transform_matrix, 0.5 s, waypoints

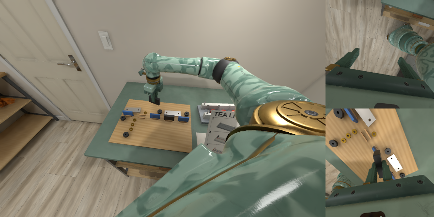R 489 -283 1035, 2 0 -100, 44 -90 0, 15. L 344 290 1196, 0 0 -100, -70 -72 0, 110. Base. Head -37 49. Camera 100 -48 1464, 53 -40 -75, -60 -80 0
right matrix: 0.898 0.440 0.017 0.489 0.440 -0.898 0.003 -0.283 0.017 0.005 -1.000 1.035; gripper: 0.015
left matrix: 0.715 -0.699 -0.002 0.344 -0.699 -0.715 -0.005 0.290 0.002 0.005 -1.000 1.196; gripper: 0.110
base: 0.000 0.000 0.000
head: -0.648 0.849

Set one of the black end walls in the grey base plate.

right matrix: 0.995 -0.100 0.007 0.384 -0.100 -0.995 0.005 -0.431 0.006 -0.005 -1.000 1.034; gripper: 0.000
left matrix: 0.715 -0.699 -0.001 0.344 -0.699 -0.715 -0.004 0.290 0.002 0.004 -1.000 1.196
head: -0.647 0.849
